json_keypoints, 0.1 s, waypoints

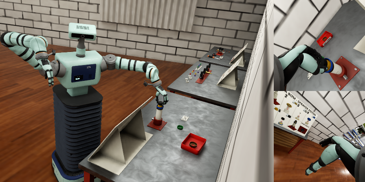R 421 -337 352, 0 0 -100, 100 0 0, 81, tips 13 -10 103, 18 89 104, 3 90 105. L 616 321 170, 0 0 -100, -93 -36 0, 25, tips 15 -20 104, 18 -57 105, 4 -58 105. Base. Camera 1615 -657 850, -72 56 -40, 57 81 10
{"right": {"points": [420.9, -337.4, 472.2, 370.2, -337.2, 352.3, 470.8, -337.1, 352.0], "thumb": [12.6, -10.3, 103.3], "index": [17.8, 89.0, 104.3], "middle": [3.4, 89.6, 105.3]}, "left": {"points": [616.5, 320.4, 290.4, 595.0, 312.6, 170.5, 637.1, 328.9, 170.3], "thumb": [14.8, -19.7, 104.2], "index": [17.6, -57.4, 105.1], "middle": [3.6, -57.6, 104.8]}, "base": [0.0, 0.0, 0.000]}

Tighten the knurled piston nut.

{"right": {"points": [419.5, -336.5, 471.9, 369.1, -336.4, 352.0, 469.7, -336.4, 351.8]}, "left": {"points": [615.7, 319.5, 290.9, 600.6, 320.0, 170.9, 630.7, 319.0, 170.9], "thumb": [13.6, -39.6, 98.2], "index": [17.6, -43.9, 101.1], "middle": [3.6, -51.2, 102.9]}, "base": [-0.1, 0.0, 0.000]}
